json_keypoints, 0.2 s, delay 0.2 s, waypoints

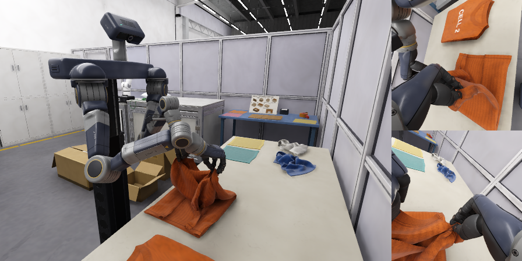R 539 -46 993, 1 29 -96, 58 78 24, 0, tips 8 38 123, 21 45 124, 1 52 127, -12 48 122, -28 49 109. L 378 -40 1006, 1 26 -97, -70 69 18, 0, tips 13 -42 124, 22 -54 127, 3 -45 122, -12 -47 122, -28 -49 109. Base. Camera 817 -761 1346, -44 86 -25, 89 45 1
{"right": {"points": [537.8, -80.8, 1107.5, 533.6, -54.0, 990.1, 545.2, -38.4, 995.0], "thumb": [8.3, 38.4, 123.1], "index": [21.0, 45.0, 123.8], "middle": [1.0, 51.6, 126.7], "ring": [-12.4, 47.7, 122.0], "little": [-27.5, 49.0, 108.9]}, "left": {"points": [376.9, -71.2, 1122.1, 370.7, -33.0, 1008.1, 384.8, -46.7, 1004.5], "thumb": [13.1, -42.1, 124.2], "index": [22.5, -53.8, 126.7], "middle": [3.4, -44.9, 122.5], "ring": [-12.2, -46.8, 121.8], "little": [-27.8, -49.1, 108.8]}, "base": [0.0, 0.0, 0.000]}

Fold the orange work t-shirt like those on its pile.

{"right": {"points": [534.0, -125.4, 1070.6, 529.7, -89.9, 955.6, 541.2, -74.8, 961.6], "thumb": [19.4, 72.7, 105.1], "index": [18.7, 27.4, 114.3], "middle": [4.6, 37.9, 118.9], "ring": [-12.3, 47.8, 121.7], "little": [-27.1, 49.4, 108.7]}, "left": {"points": [370.9, -123.7, 1082.4, 365.7, -77.0, 971.6, 379.7, -90.5, 967.0], "thumb": [20.7, -78.2, 103.6], "index": [18.3, -28.0, 114.7], "middle": [4.7, -40.2, 120.2], "little": [-27.8, -49.9, 109.7]}, "base": [0.0, 0.1, 0.000]}
